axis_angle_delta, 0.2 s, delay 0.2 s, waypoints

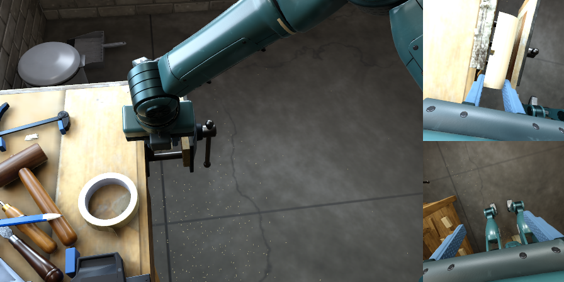R 348 50 1087, 0 0 -100, 0 -100 0, 110. L 416 563 904, 25 -1 -97, -2 -100 0, 34. Camera 29 549 1483, 54 -11 -83, -14 -99 4

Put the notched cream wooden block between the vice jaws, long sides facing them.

left position: 0.0 0.0 -4.0; rotation: 0.50 -0.11 -0.86 1.1; gripper: 0.0
